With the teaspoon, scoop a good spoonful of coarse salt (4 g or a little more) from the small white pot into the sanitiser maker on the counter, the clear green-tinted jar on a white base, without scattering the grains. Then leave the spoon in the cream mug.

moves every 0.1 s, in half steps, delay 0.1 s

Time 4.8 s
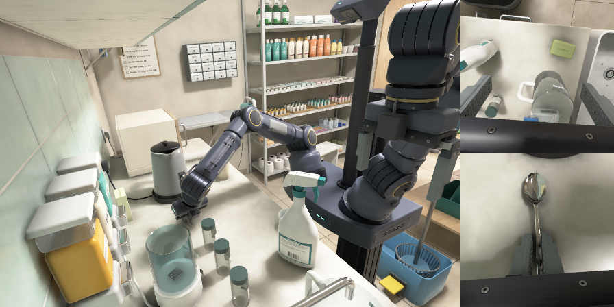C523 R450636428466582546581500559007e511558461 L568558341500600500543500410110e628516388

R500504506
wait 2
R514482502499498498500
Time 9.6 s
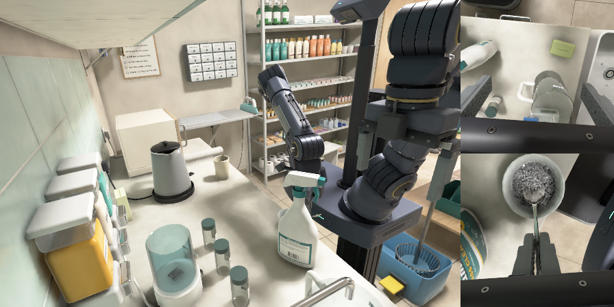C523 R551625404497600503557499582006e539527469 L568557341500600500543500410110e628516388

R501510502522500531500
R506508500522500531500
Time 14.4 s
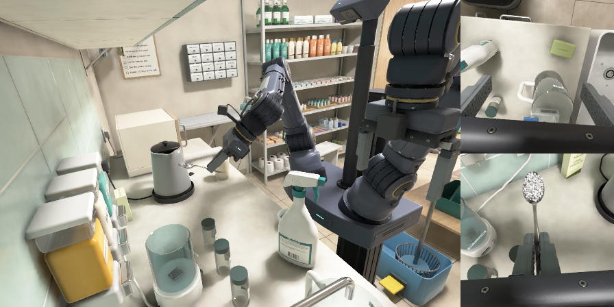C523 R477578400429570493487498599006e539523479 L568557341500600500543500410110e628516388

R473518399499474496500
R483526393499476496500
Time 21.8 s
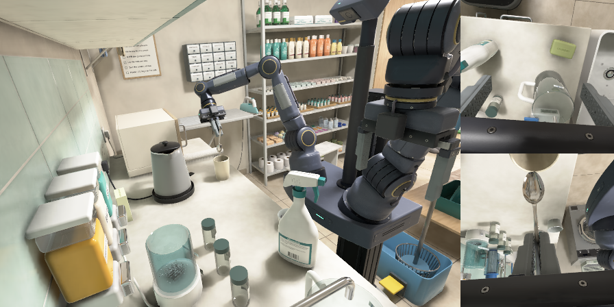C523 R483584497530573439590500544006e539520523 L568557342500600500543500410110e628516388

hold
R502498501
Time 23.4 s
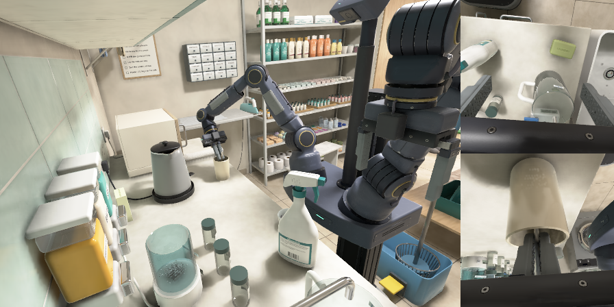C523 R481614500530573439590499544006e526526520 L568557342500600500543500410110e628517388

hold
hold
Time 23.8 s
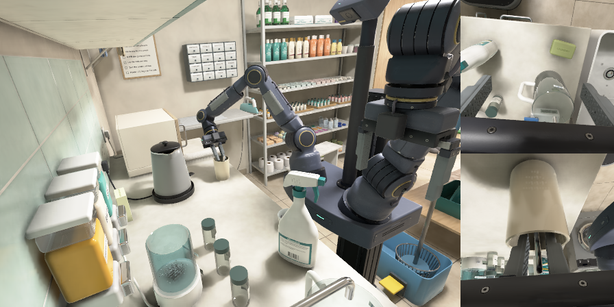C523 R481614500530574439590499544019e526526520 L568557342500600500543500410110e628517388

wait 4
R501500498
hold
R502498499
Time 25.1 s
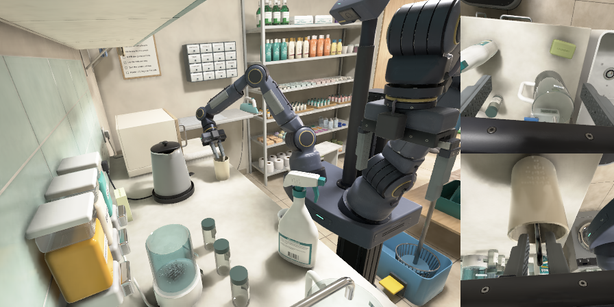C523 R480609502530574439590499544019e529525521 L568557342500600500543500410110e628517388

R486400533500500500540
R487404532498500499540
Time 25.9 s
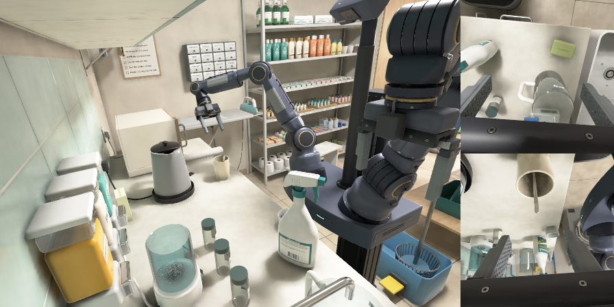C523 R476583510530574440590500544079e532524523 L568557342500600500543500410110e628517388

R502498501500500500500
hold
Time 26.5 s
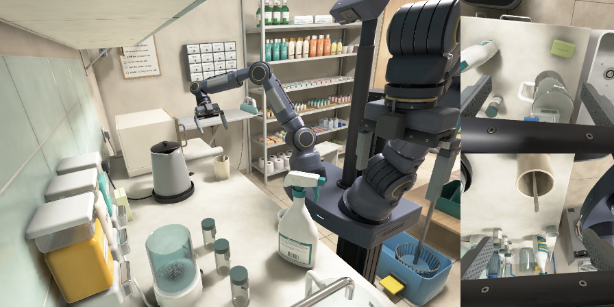C523 R476583511530573439590500544110e532524523 L568557342500600500543500410110e628517388

hold
hold
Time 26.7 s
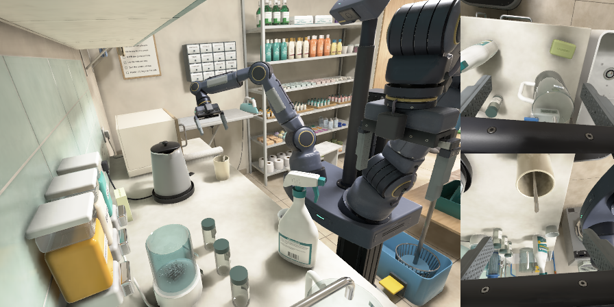C523 R476583511530573439590500544110e532524523 L568557342500600500543500410110e628517388

hold
hold
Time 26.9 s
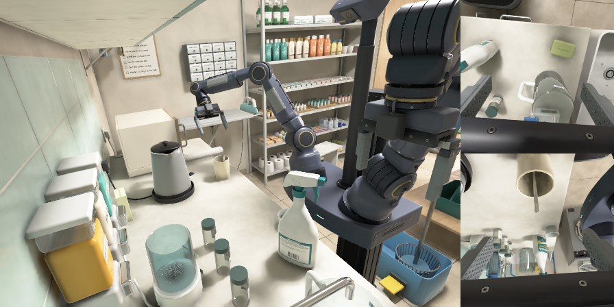C523 R476583511530573439590500544110e532524523 L568557342500600500543500410110e628517388

done
